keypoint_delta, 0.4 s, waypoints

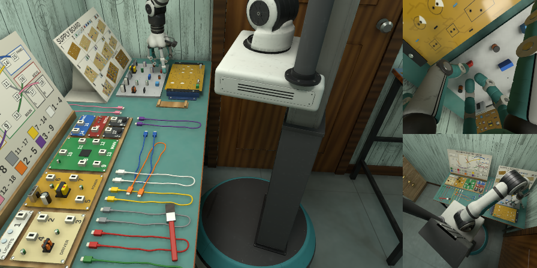R -186 620 1311, 0 100 0, -100 0 4, 17, tips 0 -16 146, 112 -36 130, 9 13 147, -10 14 146, -113 -37 129. Base. Camera 1461, 1 62 78, 100 -1 0

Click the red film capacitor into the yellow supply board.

R501516501495500499504500500t500500500i502499498m500500500r500500500l500500500 B500500500
